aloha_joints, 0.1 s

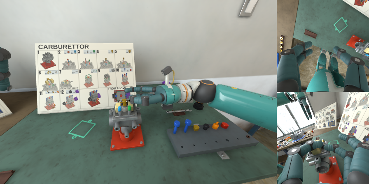R joints 31 37 -32 92 -49 53 -160, 428 -19 141, 4 100 -2, 95 -4 -30, 20, tips 0 -8 129, 12 48 143, -12 9 131. L joints 86 79 -68 124 -81 87 -5, 369 239 220, 0 0 -100, 35 -94 0, 56, tips 0 37 146, 12 -36 147, -12 -36 147. Torso joints 481. Base. Head -9 29. Camera 198 -14 283, 87 -13 -48, -15 -99 0
[1.505, 1.376, -1.183, 2.171, -1.409, 1.525, -0.083, 0.45, 0.000, 0.037, 0.146, 0.012, -0.036, 0.147, -0.012, -0.036, 0.147, 0.538, 0.647, -0.554, 1.602, -0.863, 0.925, -2.799, 0.16, 0.000, -0.008, 0.129, 0.012, 0.048, 0.143, -0.012, 0.009, 0.131, 0.481, 0.000, 0.000, 0.000, -0.150, 0.500]

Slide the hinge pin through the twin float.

[1.505, 1.377, -1.184, 2.170, -1.409, 1.525, -0.084, 0.45, 0.000, 0.038, 0.146, 0.012, -0.036, 0.147, -0.012, -0.037, 0.147, 0.539, 0.644, -0.556, 1.601, -0.867, 0.922, -2.801, 0.14, 0.000, -0.007, 0.128, 0.012, 0.048, 0.143, -0.011, 0.007, 0.131, 0.481, 0.000, 0.000, 0.000, -0.147, 0.499]
